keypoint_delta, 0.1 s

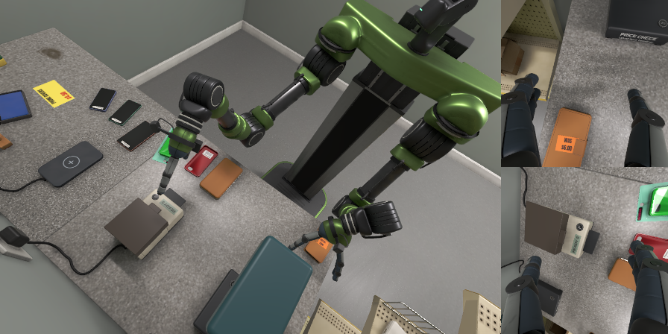R -95 589 325, -23 95 -22, 20 27 94, 126, tips 0 -75 146, 12 74 147, -12 74 146. L 346 693 121, -27 80 -53, -86 4 51, 126, tips 0 75 145, 12 -74 147, -12 -74 147. Camera 774, 18 84 52, 98 -21 0

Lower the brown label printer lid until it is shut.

done
